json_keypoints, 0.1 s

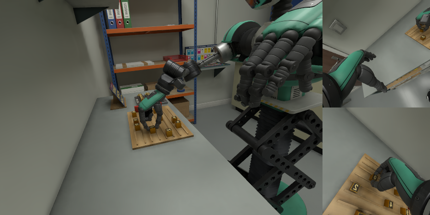R 579 45 34, 0 0 -100, 100 6 0, 8, tips 15 30 124, 15 62 126, 7 43 74, -10 40 66, -21 39 60. L 402 360 234, 0 0 -100, -100 0 0, 96, tips 15 12 123, 21 -106 124, 4 -106 125, -12 -107 122, -28 -104 102. Camera 623 563 317, -15 -91 -37, -98 19 -8
{"right": {"points": [579.6, 44.8, 153.6, 565.0, 44.0, 33.7, 593.4, 45.7, 33.6], "thumb": [14.8, 29.5, 124.3], "index": [15.2, 62.5, 125.6], "middle": [6.6, 43.5, 74.1], "ring": [-9.9, 40.3, 65.9], "little": [-21.2, 38.7, 59.9]}, "left": {"points": [402.3, 360.2, 354.3, 343.8, 359.8, 234.6, 459.7, 359.9, 234.1], "thumb": [15.1, 12.0, 123.1], "index": [21.1, -105.7, 124.2], "middle": [4.0, -106.2, 125.3], "ring": [-12.5, -106.9, 121.5], "little": [-28.1, -104.4, 102.2]}}

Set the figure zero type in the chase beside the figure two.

{"right": {"points": [579.4, 45.0, 153.6, 569.1, 44.4, 33.6, 589.1, 45.6, 33.5], "thumb": [15.3, 33.5, 122.8], "index": [16.2, 56.3, 124.0], "middle": [6.6, 43.6, 73.1], "ring": [-9.9, 40.3, 64.9], "little": [-21.3, 39.1, 59.5]}}
